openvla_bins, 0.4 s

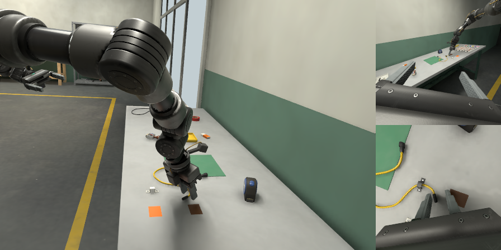R 3 211 813, 22 81 55, 69 27 -67, 33. L -611 -188 1165, 90 26 -36, -45 54 -71, 110. Camera 468, 9 -95 -29

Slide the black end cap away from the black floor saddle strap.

123 136 135 128 125 127 76 128 128 128 128 128 128 255
